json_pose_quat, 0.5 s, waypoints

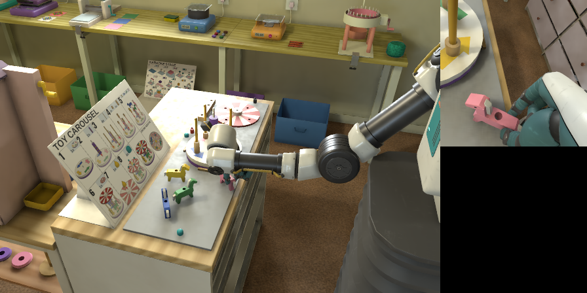R 509 -251 848, 22 5 -98, -61 -78 -17, 5, tips 15 32 124, 16 59 126, 6 44 66, -10 40 58, -21 40 53. Base. Camera 269 665 1652, 24 -78 -58, -96 -29 0
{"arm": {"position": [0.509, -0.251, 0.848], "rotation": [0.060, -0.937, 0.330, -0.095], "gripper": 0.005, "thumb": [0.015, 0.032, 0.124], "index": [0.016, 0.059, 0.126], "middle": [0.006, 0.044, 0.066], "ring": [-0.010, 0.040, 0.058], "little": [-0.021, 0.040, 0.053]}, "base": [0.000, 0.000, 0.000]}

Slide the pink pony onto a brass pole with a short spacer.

{"arm": {"position": [0.509, -0.252, 0.872], "gripper": 0.000, "thumb": [0.017, 0.046, 0.120], "index": [0.018, 0.045, 0.121], "middle": [0.006, 0.045, 0.063], "ring": [-0.011, 0.042, 0.057], "little": [-0.021, 0.041, 0.051]}}
